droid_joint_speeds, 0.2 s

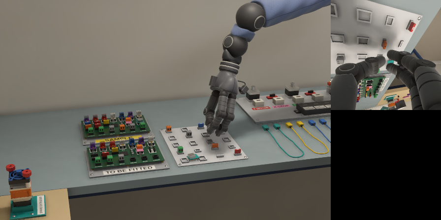R joints 114 52 -114 119 -51 19 20, 682 -143 69, 2 47 -88, -80 54 27, 1, tips 0 -12 175, 15 11 177, -15 12 177. Torso joints 525. Base. Camera 6 1234 774, 48 -79 -39, -85 -52 -1

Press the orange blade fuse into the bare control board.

[0.12, -0.30, 0.04, 0.18, -0.45, -0.51, 1.50, 0.96, 0.000, -0.030, 0.014, 0.000, 0.014, 0.008, 0.000, 0.014, 0.008, 0.007, 0.000, 0.000, 0.00]
